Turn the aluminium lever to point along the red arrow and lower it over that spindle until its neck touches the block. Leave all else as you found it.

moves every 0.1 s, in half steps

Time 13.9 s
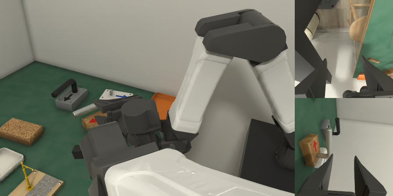C534 R472603393454509588492401507046 L507612310526585546406511533075

hold
hold
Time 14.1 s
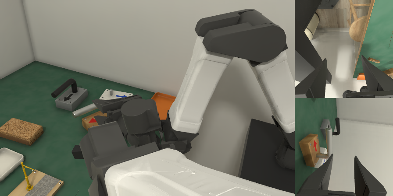C534 R472603393454509588492401507046 L507612310526585546406511533075

hold
hold
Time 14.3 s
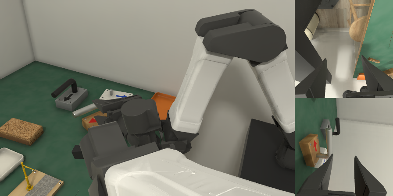C534 R472603393454509588492401507046 L507612310526585546406511533075

hold
hold
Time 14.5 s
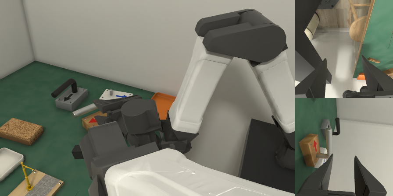C534 R472603393454509588492401507046 L507612310526585546406511533075

done
